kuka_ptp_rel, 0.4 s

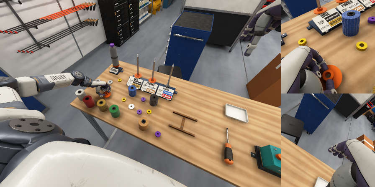R joints 99 32 -66 91 -113 98 -127, 611 -134 455, 0 0 -100, 100 0 0, 96, tips 15 -12 123, 21 106 124, 4 106 125, -13 107 122, -28 104 102. L joints 34 76 -66 75 141 -40 -50, 469 465 17, -13 -40 -91, -96 30 0, 9, tips 18 -29 106, 18 -63 108, 7 -44 67, -10 -40 60, -21 -39 54. Torso joints 819. Base. Head 25 51. Camera 119 33 645, 57 27 -78, 43 -90 0

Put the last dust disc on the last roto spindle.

R: PTP_REL {A1 0.02, A2 -0.14, A3 -0.05, A4 -0.13, A5 -0.04, A6 0.00, A7 0.00}
L: PTP_REL {A1 10.04, A2 1.03, A3 -3.51, A4 12.84, A5 -19.84, A6 7.82, A7 30.32}
L: GRIP(7.3)
L: SET_thumb({thumb_x 0.0, thumb_y 1.0, thumb_z 0.0})
L: SET_index({index_x 0.0, index_y -1.0, index_z 0.1})
L: SET_middle({middle_x 0.0, middle_y -1.0, middle_z -0.7})
L: SET_ring({ring_x -0.9, ring_y -2.0, ring_z 0.3})
L: SET_little({little_x -0.6, little_y -1.2, little_z 0.0})
